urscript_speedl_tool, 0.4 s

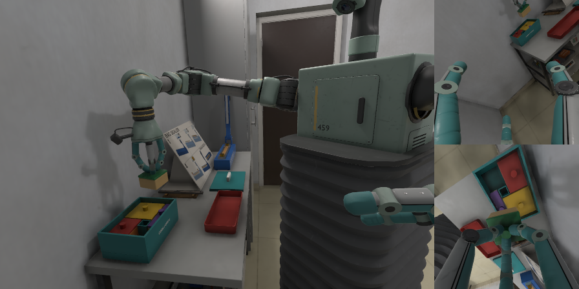R -209 213 616, 0 100 6, -37 -5 93, 11, tips 0 -14 146, 12 6 146, -11 6 145. L 158 167 182, -83 43 36, 44 10 89, 142, tips 0 82 147, 71 -41 147, -71 -41 147. Base. Camera 1279, -1 24 97, 100 6 0

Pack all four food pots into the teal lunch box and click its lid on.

speedl(in_tool([0.113, -0.131, 0.106, -0.01, 0.01, -0.31]), a=5) # right
rq_move(242) # right
set_thumb([0.000, 0.000, 0.000]) # right
set_index([0.000, 0.000, 0.000]) # right
set_middle([0.000, -0.003, 0.000]) # right
speedl(in_tool([-0.001, -0.001, -0.001, 0.00, 0.00, 0.00]), a=5) # left
rq_move(0) # left
set_thumb([0.000, 0.000, 0.000]) # left
set_index([0.000, 0.000, 0.000]) # left
set_middle([0.000, 0.000, 0.000]) # left
set_base([0.000, 0.000, 0.000])
